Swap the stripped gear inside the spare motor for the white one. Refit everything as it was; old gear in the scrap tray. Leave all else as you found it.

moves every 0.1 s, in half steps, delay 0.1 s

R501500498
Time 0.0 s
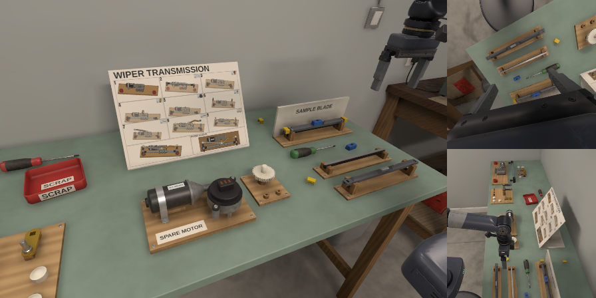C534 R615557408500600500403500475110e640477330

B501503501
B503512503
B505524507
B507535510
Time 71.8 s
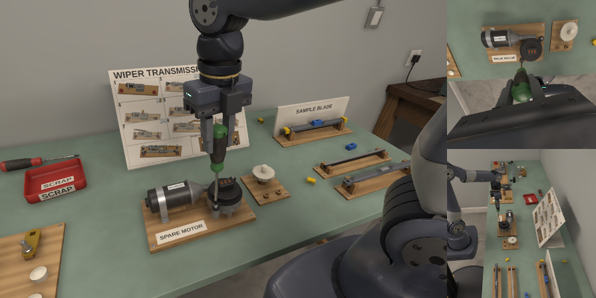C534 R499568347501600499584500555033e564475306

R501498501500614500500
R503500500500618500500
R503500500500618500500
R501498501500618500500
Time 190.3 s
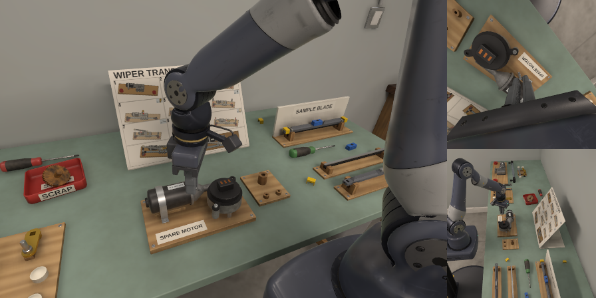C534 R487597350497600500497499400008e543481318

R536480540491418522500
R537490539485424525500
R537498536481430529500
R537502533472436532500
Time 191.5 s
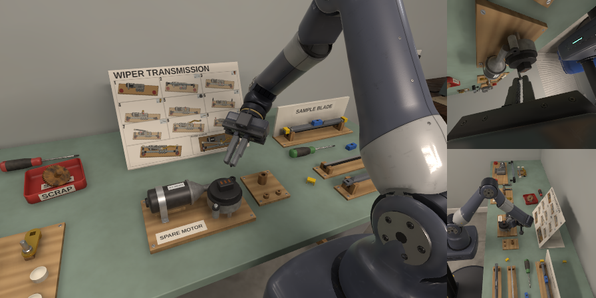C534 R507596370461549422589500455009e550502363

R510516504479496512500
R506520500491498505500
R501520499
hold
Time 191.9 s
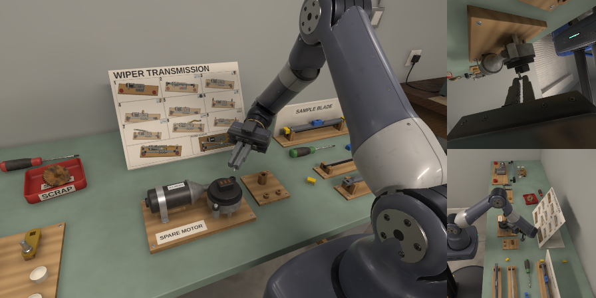C534 R510599371459529414590500457009e549514373

R501502499500500500500
hold
hold
R500504494
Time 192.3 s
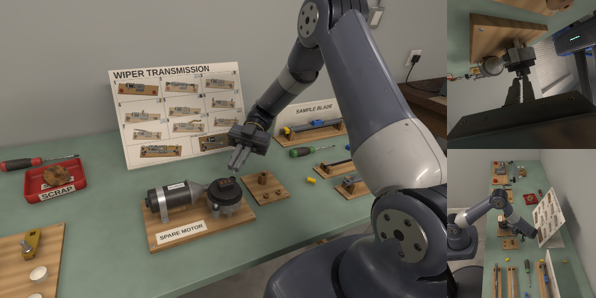C534 R510601372459529414590500457008e549515374

R497510491
R497512494
R500510497
R501508499
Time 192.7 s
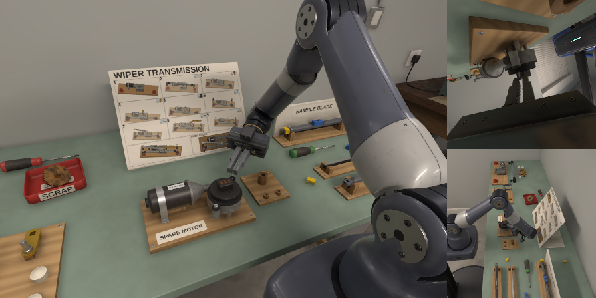C534 R509603371459529414590500457008e549516375

hold
R501502499
hold
hold
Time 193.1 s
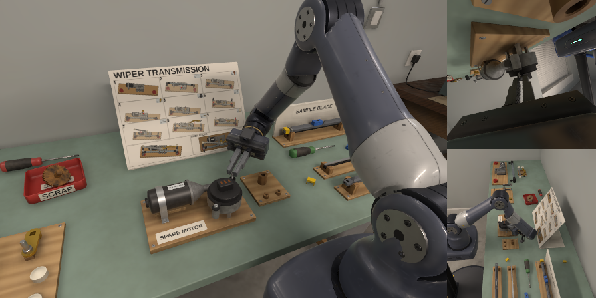C534 R509604371459529414590500457008e548517375

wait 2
R501500499
R501502499
R501504499
hold
R501502499
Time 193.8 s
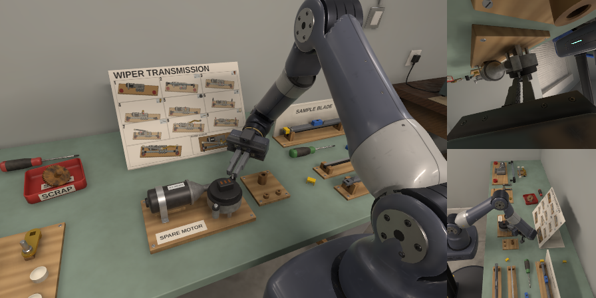C534 R509605371459529414590500457008e548518375

hold
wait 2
R500500497
R499502499
R501504499
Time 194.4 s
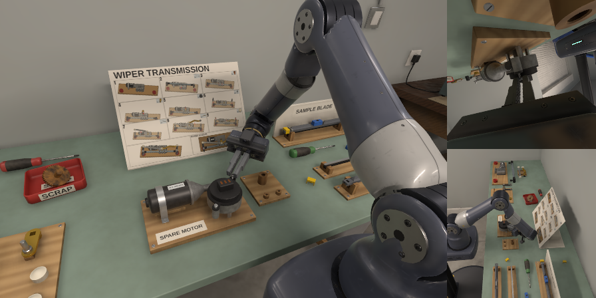C534 R509605371459529414590500457008e548518376

hold
R501504499
hold
R501502499500500500508
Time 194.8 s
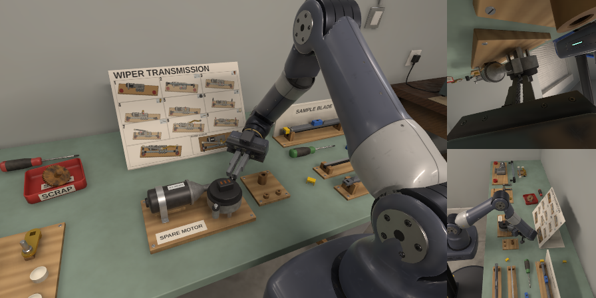C534 R509606371459529414590500457009e548519376

hold
hold
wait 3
R500498497500500500510
R500498497500500500509
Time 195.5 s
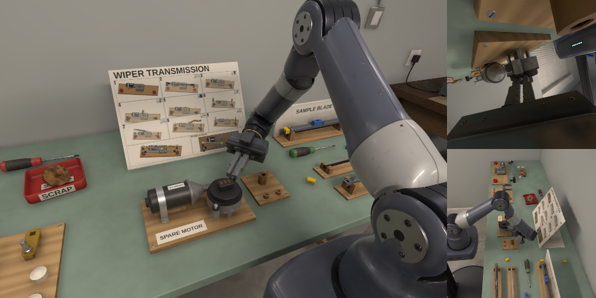C534 R509607371459529414590500457009e548519376

hold
R501500499
R503498500
R503492503
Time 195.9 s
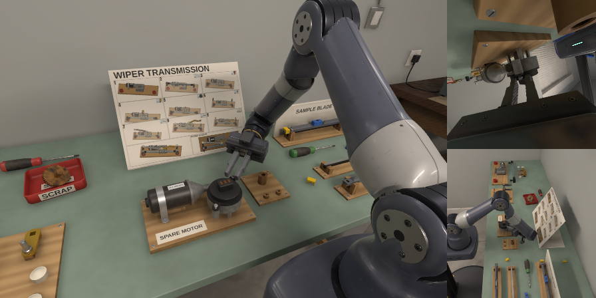C534 R509607371459529414590500457018e548519376

R506486506
R507482510
R505484509
R504490504
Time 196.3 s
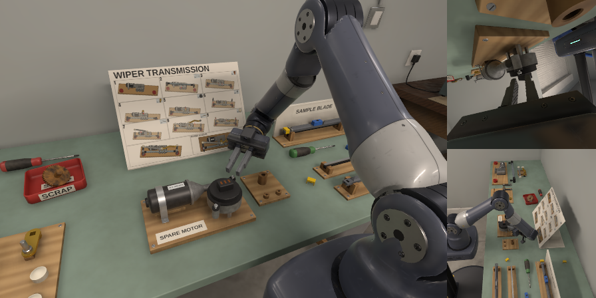C534 R510604372459529414590500457018e549518376

hold
hold
hold
R504468502506502497500
R508444506514504495537
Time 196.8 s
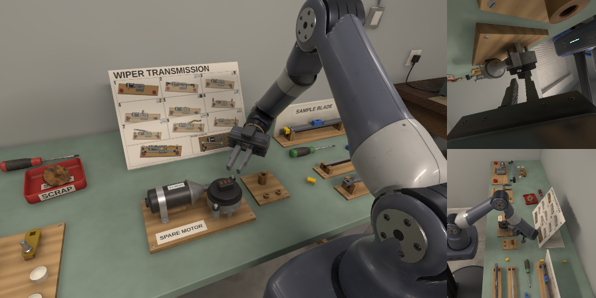C534 R510603373459529414590500457018e549517375

R518466516531510484500
R525504529547516474500
R530518535553520469500
R533520535552520467500
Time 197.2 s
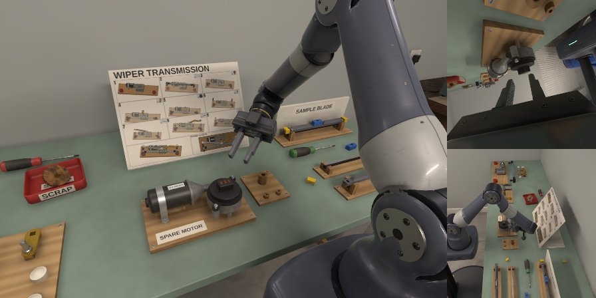C534 R513597377457552426587500450037e554503365

R537520539552520464500
R540520542552518462500
R541518543549518459500
R546516545548520457500
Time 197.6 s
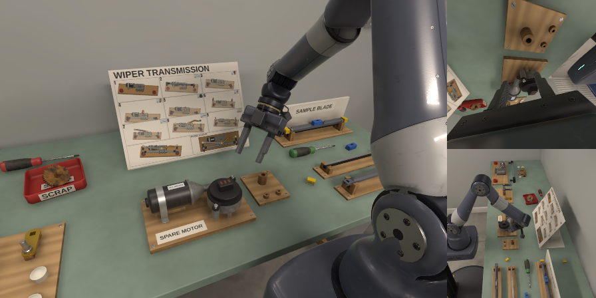C534 R521602386467585459578500437055e557491352

R550516546546520456500
R553514546543518456500
R554512548542518451500
R554510548541520450500
